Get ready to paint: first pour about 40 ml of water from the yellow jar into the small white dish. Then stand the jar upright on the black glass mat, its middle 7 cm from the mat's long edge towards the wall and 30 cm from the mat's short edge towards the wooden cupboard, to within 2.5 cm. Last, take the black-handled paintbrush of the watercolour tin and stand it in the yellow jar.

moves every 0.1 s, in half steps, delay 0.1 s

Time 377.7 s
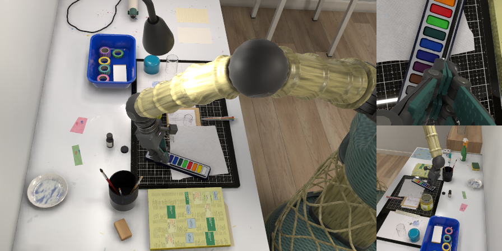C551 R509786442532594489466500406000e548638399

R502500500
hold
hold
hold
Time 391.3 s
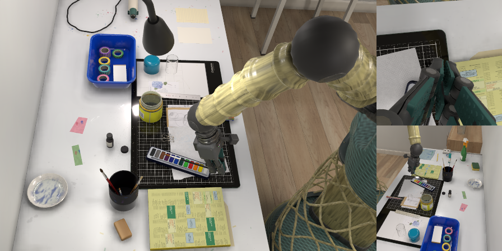C551 R552774428535593486465499406003e572616391

R440422521480540474500e469482570
R428406523476546470500e461480593
R420396527472552466500e460480607
R416392531470554466500e460484617
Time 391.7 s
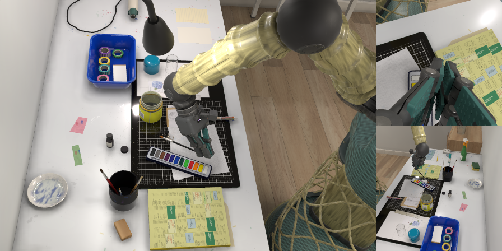C551 R536753433544578456433496425003e564611410

R415398539468554466500e464488625
R415412561464554473500e460496645
R415430585460556479500e458506663
R415446605458556485500e462516673
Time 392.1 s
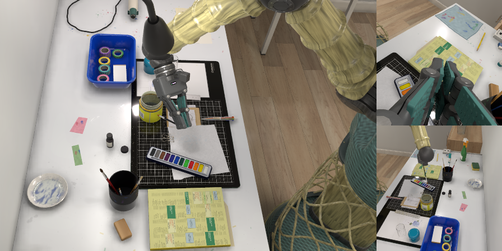C551 R519736444536558427411497454003e558609431

R418458615458554489500e470526668
R424470611460550491500e478534654
R433486601466544492500e482540632
R455528579478532494500e475552602
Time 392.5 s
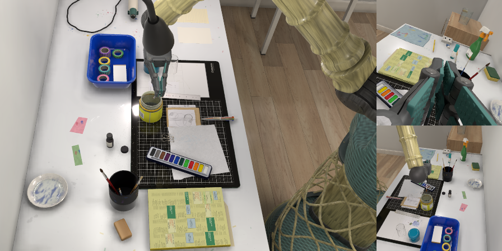C551 R500728470505528404400499494003e551617472

R479566554488518496500e467562574
R492580534e467562554
R498574522e471556540
R502560516500502502500e476546528
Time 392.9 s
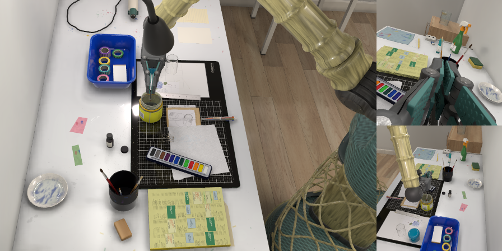C551 R497743480498522403400500502003e544630485

R506546510
R506532504
R508518500
R508506498
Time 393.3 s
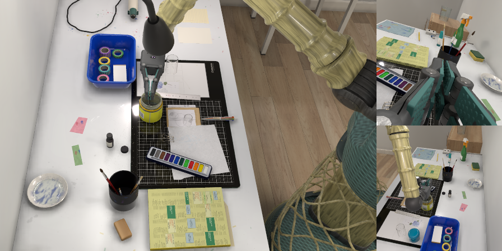C551 R496752482497522402400500503003e542634488

hold
hold
hold
hold
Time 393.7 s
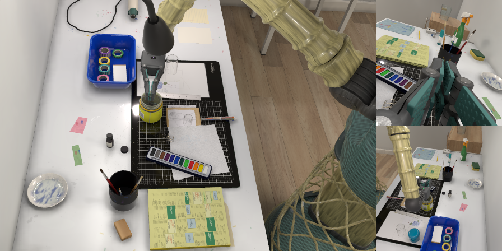C551 R497752482497522403400500503003e542633487

R506496494
R506496492
hold
hold
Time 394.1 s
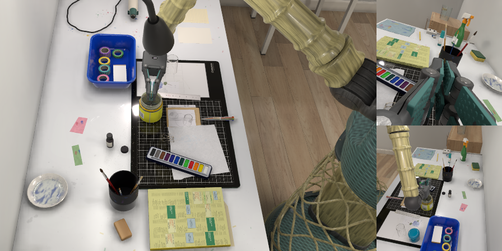C551 R498751481497522403400500503003e543632486

hold
hold
R498504502500500500534
hold
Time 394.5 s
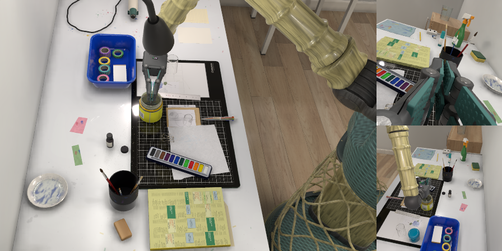C551 R498751481497523403400499503007e542633487

hold
hold
hold
R498502504
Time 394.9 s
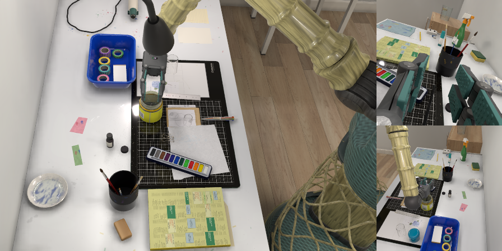C551 R498751481497522403400499503040e542634488

R500498506
R500484524
R503466550
R505456564
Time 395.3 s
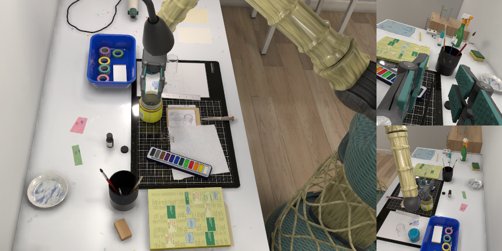C551 R498748487497523403400500503040e543634490

R507454564
R505464542
R504482514
hold
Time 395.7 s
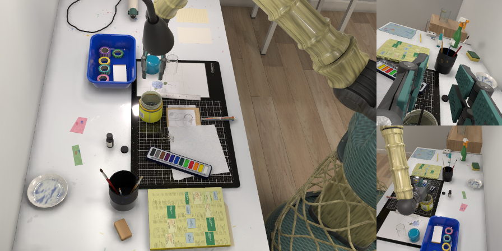C551 R498741497497523403400500503040e544632491

hold
hold
hold
hold
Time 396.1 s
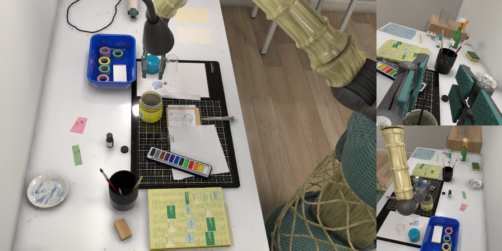C551 R498741497497522403400500503040e545630490

hold
hold
hold
hold
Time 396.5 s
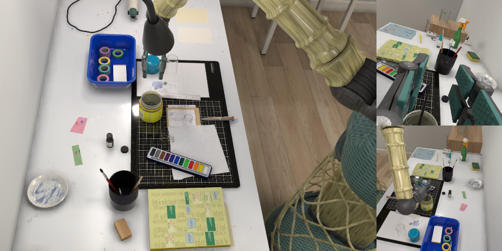C551 R498741497497522403400500503040e546629489

hold
hold
hold
hold
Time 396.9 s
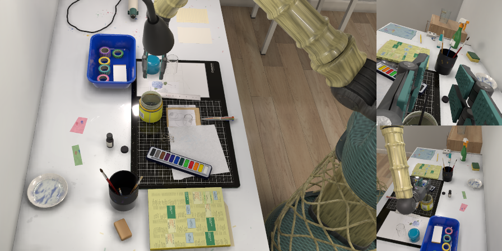C551 R498741497497523403400500503040e545629490

hold
hold
hold
hold
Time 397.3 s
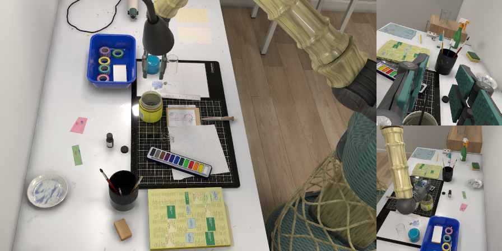C551 R498741497497523403400500503040e545630490

hold
hold
hold
hold
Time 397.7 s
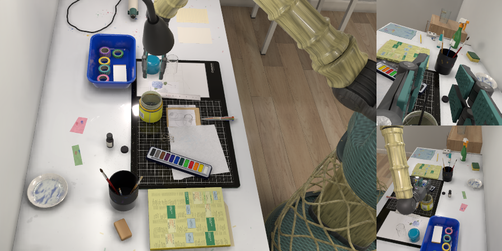C551 R498741497497522403400500503040e545630490

hold
hold
hold
hold
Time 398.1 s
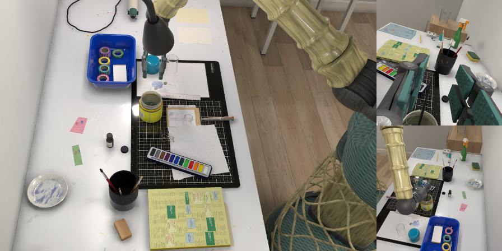C551 R498741497497522403400500503040e545631490

hold
hold
hold
hold
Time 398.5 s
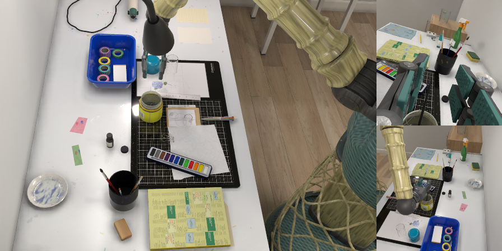C551 R498741497497522403400500503040e545630490

hold
hold
hold
hold
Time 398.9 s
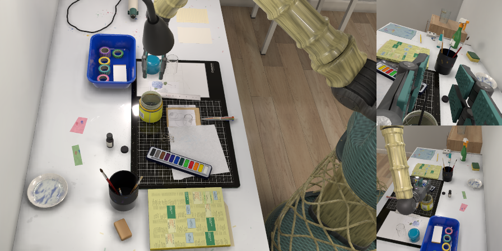C551 R498741497497522403400500503040e545630490

hold
hold
hold
hold
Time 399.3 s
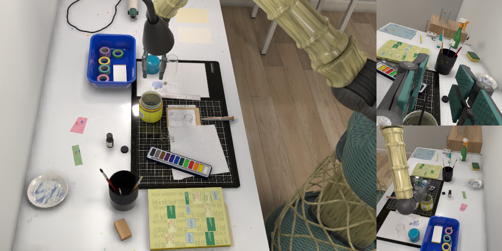C551 R498741497497522403400500503040e545630490

hold
hold
hold
hold
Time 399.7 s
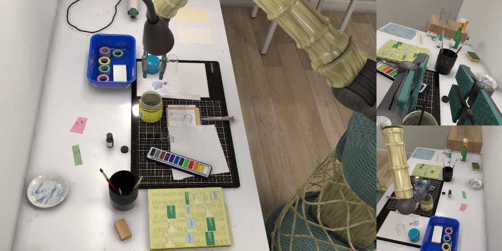C551 R498741497497522403400500503040e545630490

hold
hold
hold
hold
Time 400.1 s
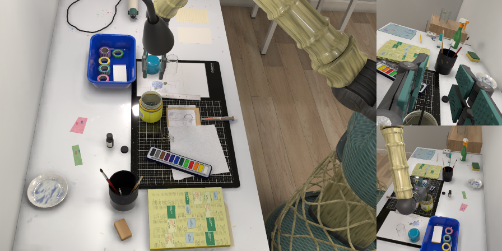C551 R498741497497522403400500503040e545630490

hold
hold
hold
hold
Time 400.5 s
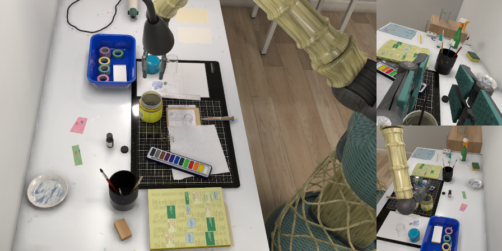C551 R498741497497522403400500503040e545630490

hold
hold
hold
hold
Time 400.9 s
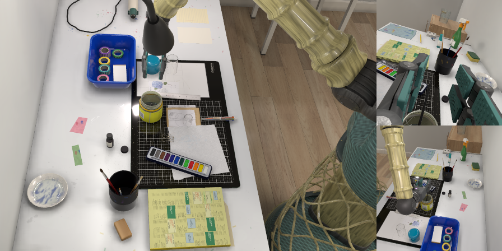C551 R498741497497522403400500503040e545630490

hold
hold
hold
hold
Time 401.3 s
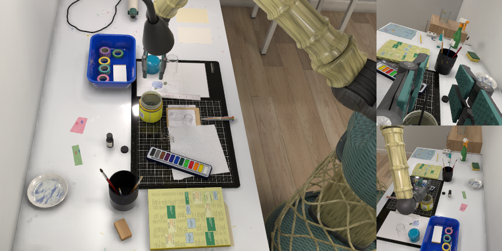C551 R498741497497522403400500503040e545630490

hold
hold
hold
hold
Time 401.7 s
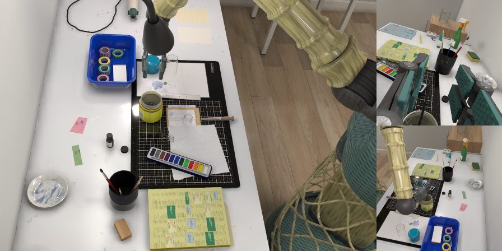C551 R498741497497522403400500503040e545630490

hold
hold
hold
hold
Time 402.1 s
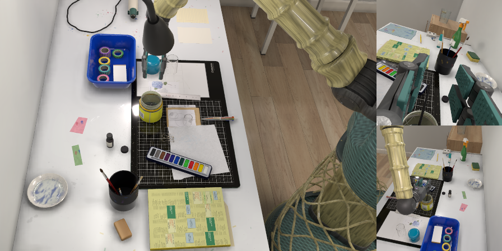C551 R498741497497522403400500503040e545630490

hold
hold
hold
hold
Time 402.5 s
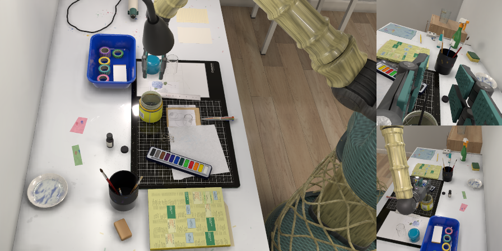C551 R498741497497522403400500503040e545630490

hold
hold
hold
hold
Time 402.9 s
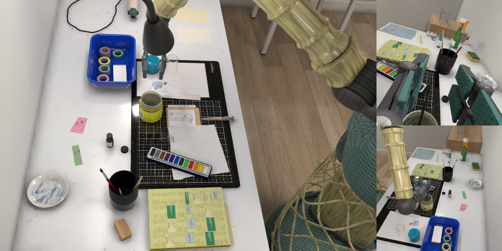C551 R498741497497522403400500503040e545630490

hold
hold
hold
hold
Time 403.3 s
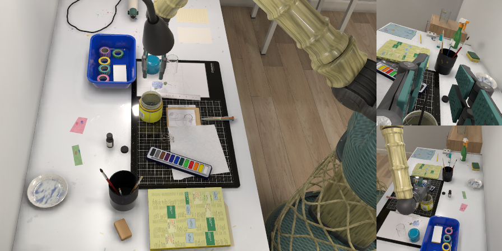C551 R498741497497522403400500503040e545630490

hold
hold
hold
hold
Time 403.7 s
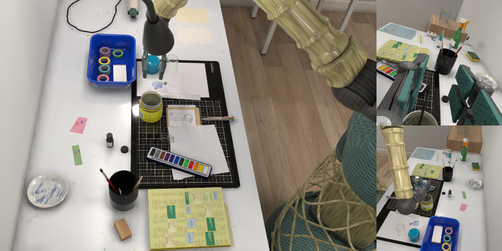C551 R498741497497522403400500503040e545630490

hold
hold
hold
hold
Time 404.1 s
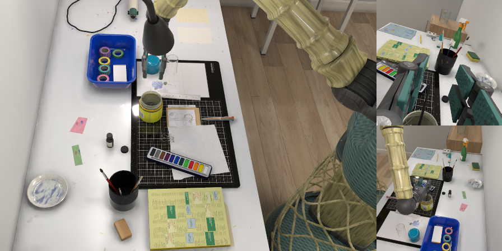C551 R498741497497522403400500503040e545630490

hold
hold
hold
hold
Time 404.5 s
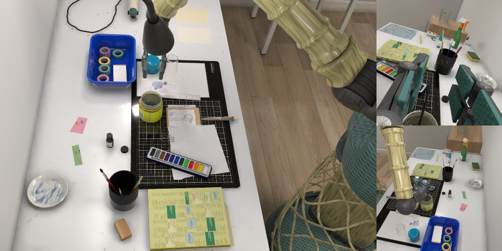C551 R498741497497522403400500503040e545630490

hold
hold
hold
hold
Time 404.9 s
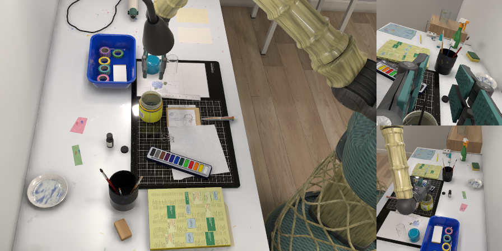C551 R498741497497522403400500503040e545630490

hold
hold
hold
hold
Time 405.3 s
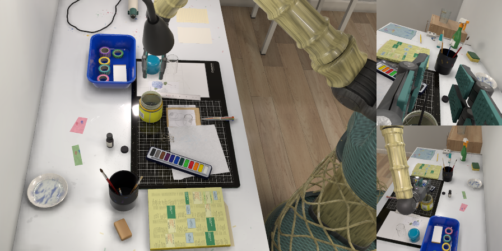C551 R498741497497522403400500503040e545630490

hold
hold
hold
hold
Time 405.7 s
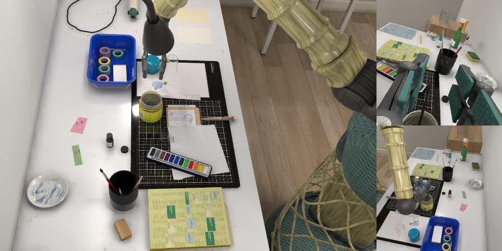C551 R498741497497522403400500503040e545630490

hold
hold
hold
hold
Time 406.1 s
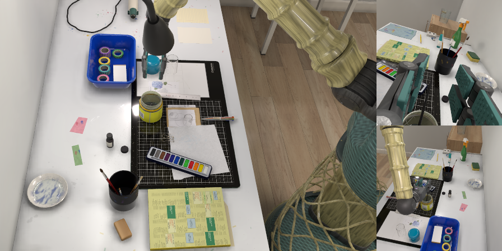C551 R498741497497522403400500503040e545630490

hold
hold
hold
hold
